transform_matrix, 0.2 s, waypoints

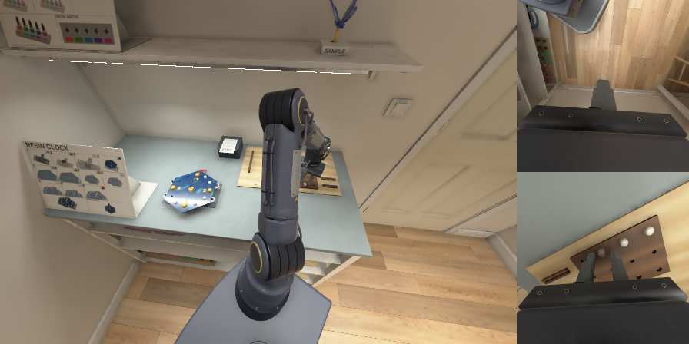R 138 -608 48, 0 1 -100, 99 13 0, 26. L 171 379 252, 1 0 -100, -48 88 0, 0. Base. Head -54 49. Camera 17 -64 687, 39 -53 -75, -81 -59 0
right matrix: -0.126 0.992 -0.002 0.138 0.992 0.126 0.007 -0.608 0.007 -0.001 -1.000 0.048; gripper: 0.026
left matrix: -0.877 -0.480 0.007 0.171 -0.480 0.877 -0.001 0.379 -0.006 -0.004 -1.000 0.252; gripper: 0.000
base: 0.000 0.000 0.000
head: -0.937 0.847

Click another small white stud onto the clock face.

right matrix: -0.125 0.992 -0.001 0.138 0.992 0.125 0.004 -0.607 0.004 0.000 -1.000 0.034
left matrix: -0.877 -0.480 0.007 0.171 -0.480 0.877 0.000 0.379 -0.006 -0.004 -1.000 0.252
head: -0.935 0.847
